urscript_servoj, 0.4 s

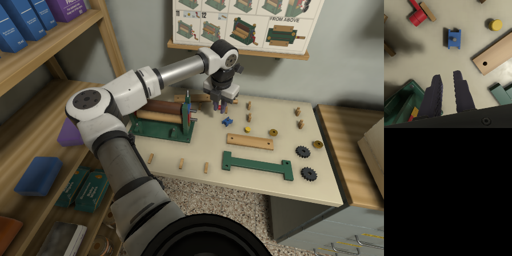R joints -53 93 87 101 88 87 -24, 769 6 112, 8 -6 -100, -42 -91 2, 18. Torso joints 677. Base. Head 10 50. Camera 246 14 604, 64 12 -76, 18 -98 0
servoj([-0.9196, 1.6232, 1.5205, 1.7644, 1.5353, 1.5135, -0.4157])
rq_move(214)
set_torso([0.677])
set_base([0.000, 0.000, 0.0000])
set_head([0.1827, 0.8683])

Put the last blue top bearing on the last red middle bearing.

servoj([-0.8341, 1.5438, 1.5816, 1.6962, 1.6276, 1.3977, -0.1866])
set_base([0.000, 0.000, 0.0001])
set_head([0.1807, 0.8681])
